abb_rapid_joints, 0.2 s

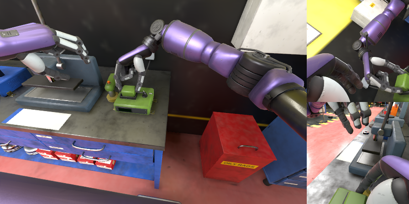R joints 92 -7 -80 45 125 -81 -31, 687 228 120, -50 -1 -87, -1 100 0, 41, tips 26 38 218, 26 131 219, 11 78 110, -18 75 98, -39 74 89. L joints -18 75 48 139 87 -48 -5, 598 431 281, 55 -14 -82, -58 65 -50, 90, tips 26 -24 218, 41 -140 219, 11 -141 220, -17 -70 116, -37 -68 104. Torso joints 413. Camera 140 12 554, 72 10 -69, 14 -99 0
T_ROB_R: MoveAbsJ [91.9,-7.1,-80.5,44.9,125.2,-81.4,-30.6], vmax, fine, tool0;
T_ROB_R: g_MoveTo 40.6;
T_ROB_R: Set_thumb [26.4,37.6,217.6];
T_ROB_R: Set_index [26.2,130.6,218.8];
T_ROB_R: Set_middle [11.2,78.3,109.7];
T_ROB_R: Set_ring [-17.7,75.4,98.3];
T_ROB_R: Set_little [-38.6,73.8,89.0];
T_ROB_L: MoveAbsJ [-17.9,75.3,48.3,139.4,87.2,-48.5,-4.5], vmax, fine, tool0;
T_ROB_L: g_MoveTo 89.9;
T_ROB_L: Set_thumb [26.4,-24.1,217.9];
T_ROB_L: Set_index [41.4,-139.8,219.5];
T_ROB_L: Set_middle [10.9,-140.6,219.5];
T_ROB_L: Set_ring [-17.2,-70.1,115.5];
T_ROB_L: Set_little [-37.0,-68.3,104.2];
Set_torso [413.4];

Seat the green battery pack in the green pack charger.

T_ROB_R: MoveAbsJ [92.8,-5.0,-82.7,49.5,126.1,-77.5,-30.7], vmax, fine, tool0;
T_ROB_R: g_MoveTo 25.7;
T_ROB_R: Set_thumb [29.8,76.6,207.6];
T_ROB_R: Set_index [30.7,94.9,210.6];
T_ROB_R: Set_middle [11.1,78.3,109.7];
T_ROB_R: Set_ring [-18.1,75.9,98.0];
T_ROB_R: Set_little [-37.8,73.7,89.0];
T_ROB_L: MoveAbsJ [-18.0,75.4,48.2,139.4,87.0,-48.5,-4.4], vmax, fine, tool0;
T_ROB_L: g_MoveTo 90.0;
T_ROB_L: Set_index [41.6,-139.3,219.5];
T_ROB_L: Set_ring [-17.3,-70.3,115.6];
T_ROB_L: Set_little [-36.5,-68.2,104.2];
